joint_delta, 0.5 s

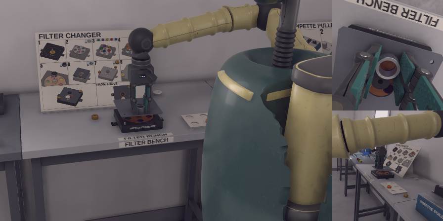R joints 107 27 79 113 103 81 -81, 617 47 83, 0 0 -100, 26 96 0, 29. Torso joints 480. Base. Camera -641 756 717, 76 -50 -41, -53 -85 4

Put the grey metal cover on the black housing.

R499501497503495497501486 B500500500
